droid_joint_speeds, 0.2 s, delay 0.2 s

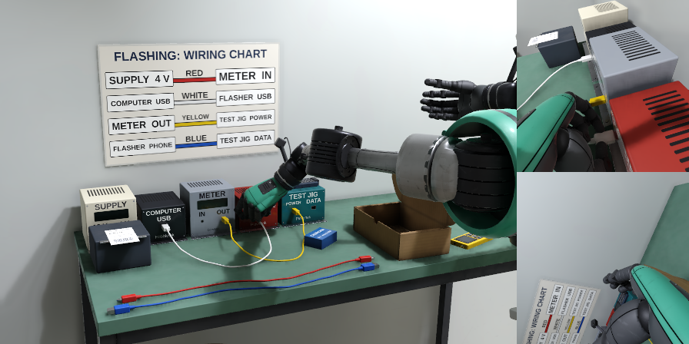R joints 117 47 -86 138 -153 74 17, 500 6 378, 61 79 11, 75 -53 -39, 96, tips 15 -12 123, 21 106 124, 4 106 125, -13 107 122, -28 104 102. L joints 100 27 -107 50 -125 76 -42, 740 345 38, 45 2 -89, 8 -100 2, 3, tips 14 -34 106, 18 -60 110, 7 -45 63, -10 -42 56, -22 -41 51. Torso joints 174. Base. Camera -611 848 527, 90 -35 -25, -36 -93 0

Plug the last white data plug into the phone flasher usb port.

[0.00, 0.00, 0.00, 0.01, 0.00, 0.01, 0.00, 0.00, 0.000, 0.000, 0.000, 0.000, 0.000, 0.000, 0.000, 0.000, 0.000, 0.000, 0.000, 0.000, 0.000, 0.000, 0.000, 0.01, 0.01, 0.00, 0.03, 0.00, 0.01, 0.01, 1.00, 0.000, 0.000, 0.000, 0.000, 0.000, 0.000, 0.000, 0.000, 0.000, 0.000, 0.000, 0.000, 0.000, 0.000, 0.000, 0.000, 0.000, 0.000, 0.00]
